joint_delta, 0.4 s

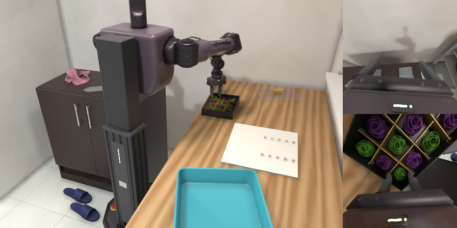R joints 88 20 -115 63 -66 9 81, 582 -160 45, 0 0 -100, -82 58 0, 45. L joints 11 -1 7 119 39 -79 -50, 571 346 233, 73 18 -66, 8 -98 -18, 110. Torso joints 738. Base. Camera -956 -776 809, 75 46 -48, 51 -86 -2

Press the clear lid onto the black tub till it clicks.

R506503503505495501501500 B500500500
